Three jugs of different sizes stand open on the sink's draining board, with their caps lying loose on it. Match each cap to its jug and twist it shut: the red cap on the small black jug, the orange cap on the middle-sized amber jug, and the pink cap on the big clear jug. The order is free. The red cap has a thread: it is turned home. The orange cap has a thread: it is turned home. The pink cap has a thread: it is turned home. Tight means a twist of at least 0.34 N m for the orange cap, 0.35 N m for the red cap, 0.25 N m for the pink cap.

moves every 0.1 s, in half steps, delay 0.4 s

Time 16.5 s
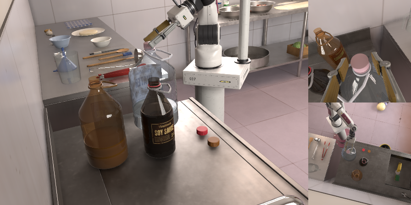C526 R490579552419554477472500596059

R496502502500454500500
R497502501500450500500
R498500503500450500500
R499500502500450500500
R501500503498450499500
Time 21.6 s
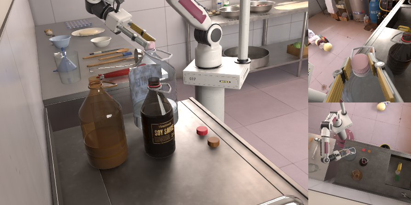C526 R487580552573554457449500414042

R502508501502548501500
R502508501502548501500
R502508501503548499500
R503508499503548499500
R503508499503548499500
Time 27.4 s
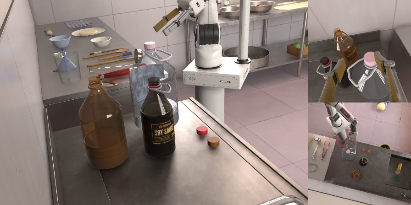C526 R505567548422551463458501591072

R566596424502492497500
R558604428502494497500
R551610431504494498500
R546614435504494498500
R541616439503494499500
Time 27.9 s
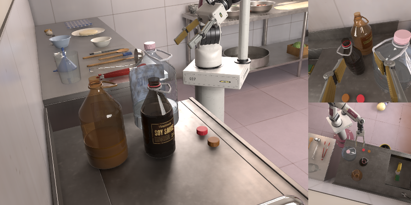C526 R524579530428553455448502585072

R539618442501494498500
R536620442501492498500
R532622445502492497500
R528624447502492497500
R526626450502492497500
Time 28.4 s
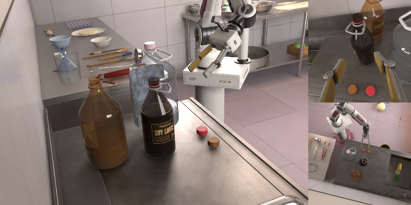C526 R534603516430554454445500584072

R523628455502492494500
R521628461502492494500
R514616471502492497500
R511598481502494497500
R506562492
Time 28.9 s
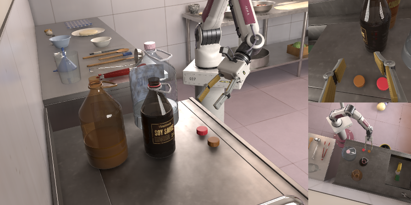C526 R540629504433556452441500581072

R502530497501498498500
hold
hold
hold
R500524500
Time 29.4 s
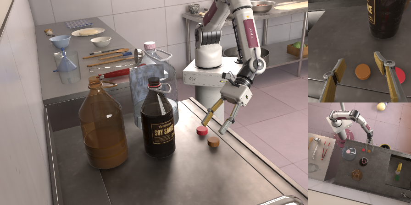C526 R543650499436559450438500579072

R500548500
R500564500
R500558500
R500544500
R500532500
hold
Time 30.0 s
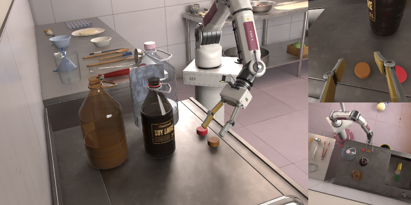C526 R543653499437559450438500578072

R500508500
hold
R500500500500500500460
R500500500500500500460
R500500500500500500460
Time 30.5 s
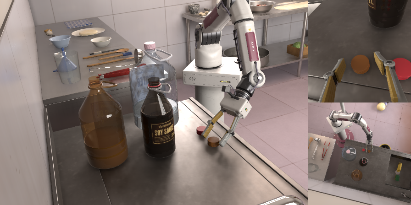C526 R543662499437559450438500578072

hold
R500500500500500500474
hold
hold
hold
hold
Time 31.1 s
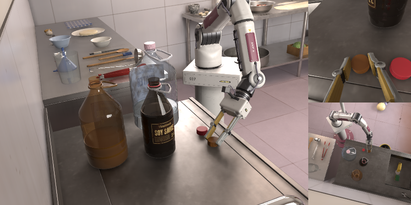C526 R543663499437559450438500578042

hold
R497468501500494500500
R493434503500488500500
R486396507500480500500
R481378511500478500500
R474368514500474500500
R470364516500474500500
R464364517498474499500
R459366518497474501500
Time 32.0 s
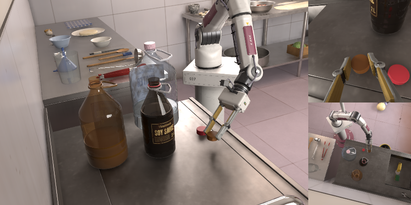C526 R542654500440559446434500575042

R453368517496472499500
R446372517494472501500
R440374515494472501500
R433380513496474502500
R423384511495474504500
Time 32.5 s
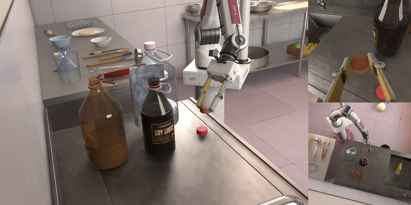C526 R535626503451558435421501561042

R415390508497474505500
R403400508498474506500
R396408505501476506500
R384424504502476504500
R377436504505478503500
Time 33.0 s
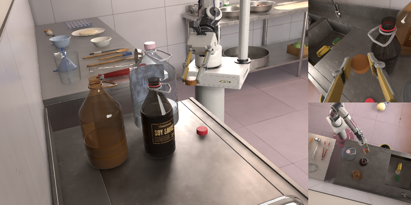C526 R523599506465556425410502543042

R370452504506478502500
R367466505507478500500
R363482507507478497500
R362492509505478496500
R362500509502478497500
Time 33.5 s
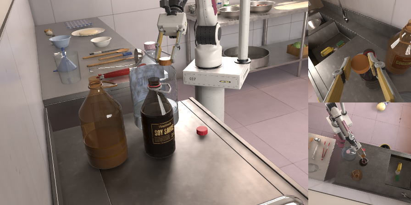C526 R500581508478556420403499526042

R362508511502478497500
R362514511499480497500
R366516514497480498500
R380516514496484499500
R400514513496486502500
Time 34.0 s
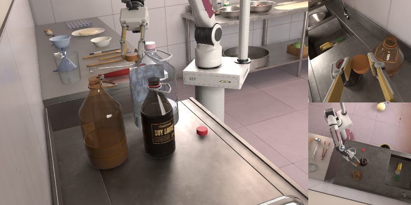C526 R471577510492560420400499509042

R437508508
hold
hold
hold
hold
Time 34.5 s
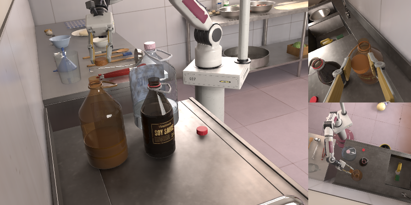C526 R445580513504559420400501495042

hold
hold
R501500498
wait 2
R503502471494498498500
R507506442489498498500
R512510417484500499500
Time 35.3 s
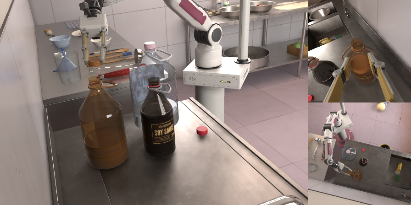C526 R441580513505559419400500494042

R512510414484500499500
R511508423484502499500
R506506437487500498500
R507504454490500501500
R503504466493500500500
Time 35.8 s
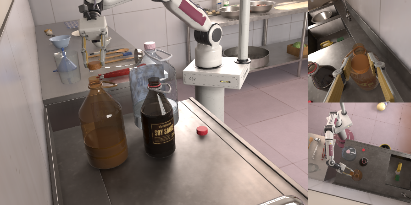C526 R442581506506555417400500493042

R503504481
R502508489
R503508492
R501508491
R497504491
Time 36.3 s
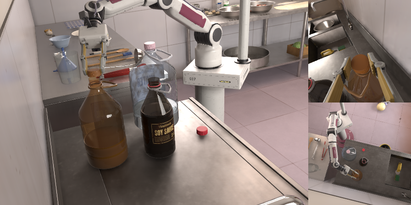C526 R443582493506548412400500493042

R494506491
R497508493504500501500
R501506496511500502500
R502504497516500501500
R502506497518500502500
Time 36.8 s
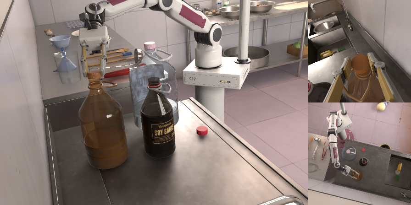C526 R443583491506547412400500493042

R501504498516500501500
R501504498512500501500
R500504500507500500500
R500502500
hold
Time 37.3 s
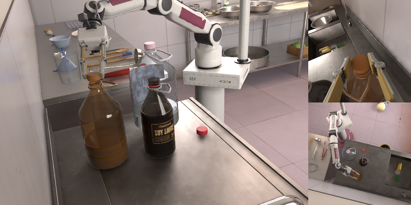C526 R443584490506554416400500493042

hold
hold
hold
hold
R499500502
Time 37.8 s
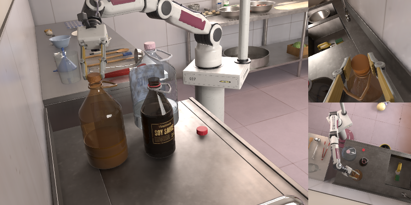C526 R443585490505559419400500493042

hold
hold
R500504500
R500510500500500500517
hold
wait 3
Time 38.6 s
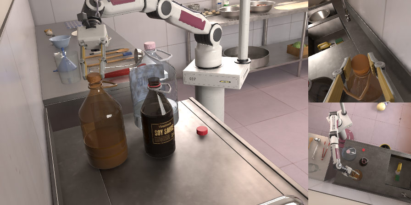C526 R443585490505559419400500493042

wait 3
R500502500491490499500
R499504502481480497500
R497508505473472494500
R497504505470470494500
R498504503478478497500
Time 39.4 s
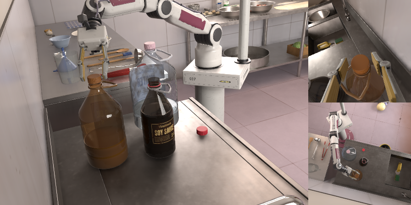C526 R443586490505559419400500493059

R499502502487488498500
hold
R500500500498500499469
hold
hold
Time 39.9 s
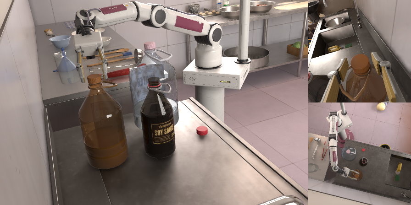C526 R443587491521545413403500477059

hold
hold
hold
hold
R501502498500506500500
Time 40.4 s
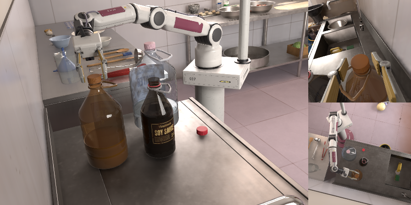C526 R443587491522543412403500475059

R501504498500514500500
R503506499500520500500
R503508499500522500500
R503508499500524500500
R503508499500530500500
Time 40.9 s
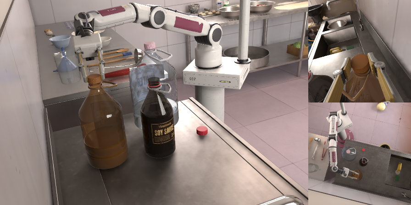C526 R443587491521543412403500477042

R503508499501538498500
R503508499503546499500
R503508499503548499500
R503510499503550499500
R503510499501550498500
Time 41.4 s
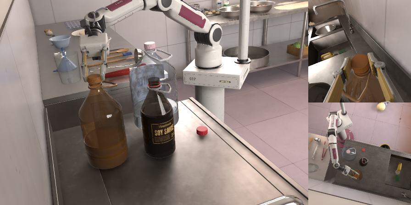C526 R443587491505542409400500495042

R503510499503550499500
R501510498503550499500
R501510498501550498500
R501510498501550498500
R501510498501550498500
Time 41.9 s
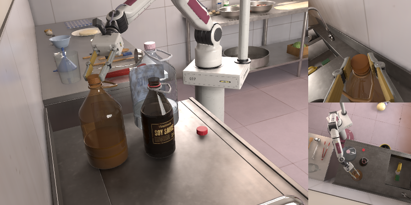C526 R444587491473542413404500529042

R501510498501550498500
R501510498501550498500
R501508498501546498500
R501504498501532498500
R500500500501516498517
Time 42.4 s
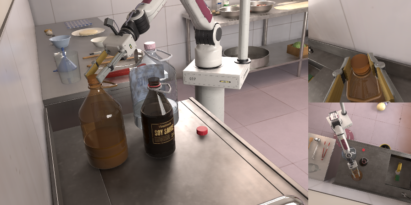C526 R444587490445542428420500561042

hold
hold
hold
hold
hold
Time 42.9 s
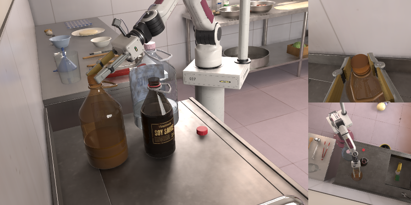C526 R445587490429542443437499578042

hold
hold
R500500500500484500500
R497500501499468502500
R495500504499456502500
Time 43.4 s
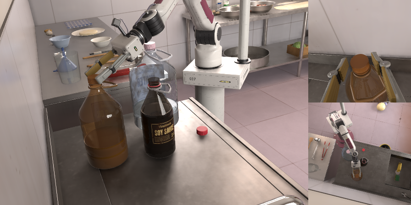C526 R445587490429543444437500578059

R499500502498452499500
R501498503498452499500
R499500502500450500500
R499500502500450500500
R496502502501450498500
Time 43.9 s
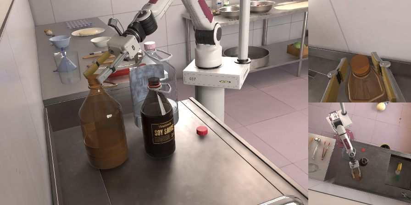C526 R444587490440542432425499566059

R496502502501450498500
R496500502501450498500
R497500501500450500500
R497500501500450500500
R497500501500452500500
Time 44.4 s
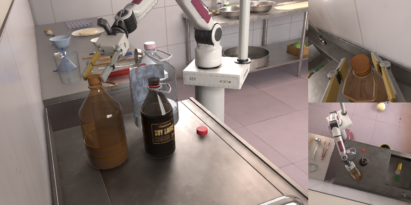C526 R444587490468542415407500536059

R497500501500454500500
R497500501498460499500
R497500501498468499500
R500500500498474499500
R500500500498476499500
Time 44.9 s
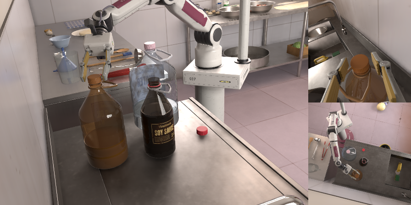C526 R443587491499543410400500501059

R500502500500482500500
R500502500500488500500
hold
hold
R500500500498500499470
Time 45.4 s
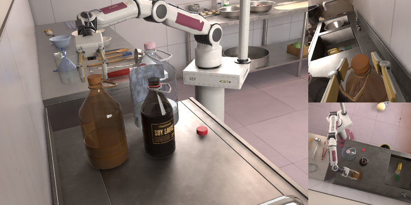C526 R443587491519543412402500479059

hold
hold
hold
hold
hold
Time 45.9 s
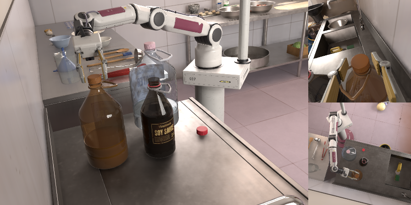C526 R443587491522543413403500475059

R501500498500504500500
R501502498500510500500
R501504498500516500500
R501506498500520500500
R501508498500524500500
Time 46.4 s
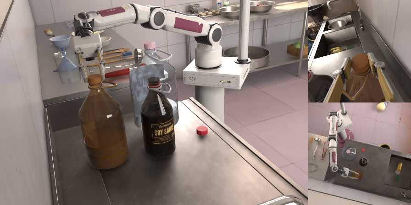C526 R443587491522543412403500475042

R501508498500530500500
R501508498500538500500
R501508498502544501500
R502508501503548499500
R502508501503550499500
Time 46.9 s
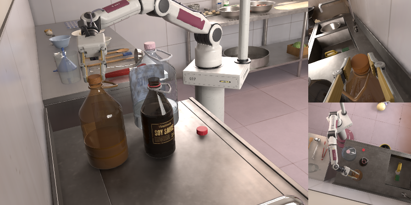C526 R443587491511542410401500487042

R500508500501550498500
R500508500500550500500
R500508500501550498500
R500510500503552499500
R500510500501552498500
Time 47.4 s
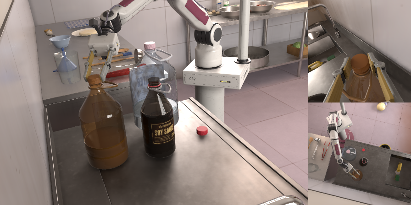C526 R444587490483542411402500519042

R500508500500550500500
R500510500500550500500
R500510500501550498500
R498508499501550498500
R498506499501538498500
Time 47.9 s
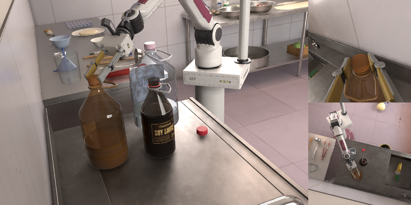C526 R444587490453542423415500552042

R500502500501522498517
R499500502501510498500
hold
R497500501
hold
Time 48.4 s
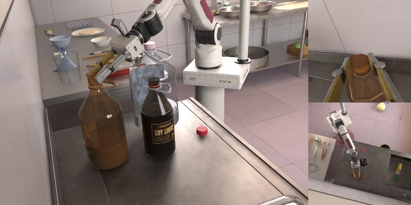C526 R445588490431542442436500576042

hold
hold
R498498499499484502500
R499498497499468502500
R497500501499456502500
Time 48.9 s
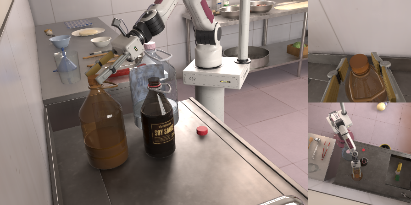C526 R445588490429543444438500578059

R500500500500452500500
R499500502500452500500
R499500502500450500500
R499500502500450500500
R498502503501450498500
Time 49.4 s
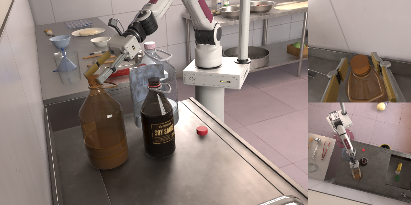C526 R444588490440542432425500566059

R498502503501452498500
R496500502501452498500
R497500501501452498500
R496500499500452500500
R497500501500450500500
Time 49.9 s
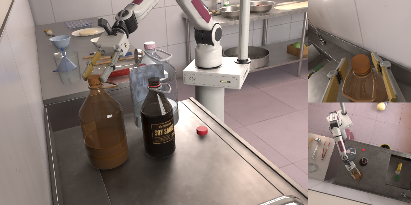C526 R444588490467542416407499536059

R497500501498452499500
R497500501498458499500
R498500499498466499500
R498500499498472499500
R500500500500476500500
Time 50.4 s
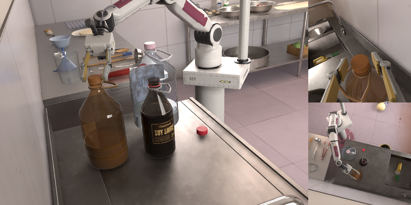C526 R443587490498543410400500502059

R499502502
hold
R500500500498498499500
R500500500498500499469
hold
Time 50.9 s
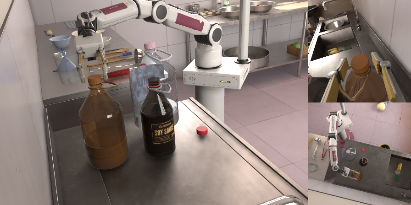C526 R443587490519543412402500479059

hold
hold
hold
hold
R501500498500502500500
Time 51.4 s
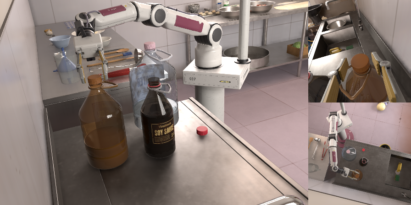C526 R443588490521543412403500477059

R501502498500508500500
R501504498500516500500
R501506498500522500500
R501508498500526500500
R501508498500534500500
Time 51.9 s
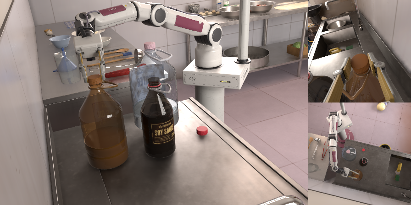C526 R443588490520543412403500478042

R504508498502542501500
R504508498502548501500
R504508498502550501500
R503508499502552501500
R503508499502552501500
